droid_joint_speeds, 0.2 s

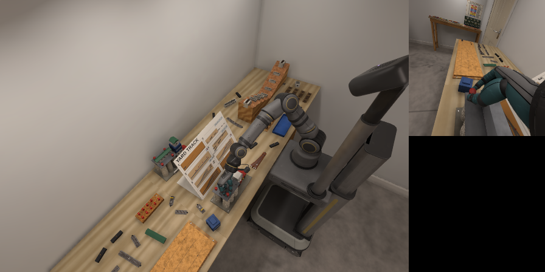R joints 0 37 62 105 -1 19 -4, 281 450 156, -41 26 -87, 50 87 2, 2, tips 14 28 105, 14 50 106, 5 37 57. Torso joints 571. Base. Camera 54 818 1091, 44 -49 -76, -80 -59 -8

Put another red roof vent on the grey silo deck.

[-0.13, 0.00, -0.16, -0.02, -0.02, -0.01, 0.09, 1.00, 0.000, 0.000, 0.000, 0.000, 0.000, 0.000, 0.000, 0.000, 0.000, 0.000, 0.000, 0.000, 0.00]
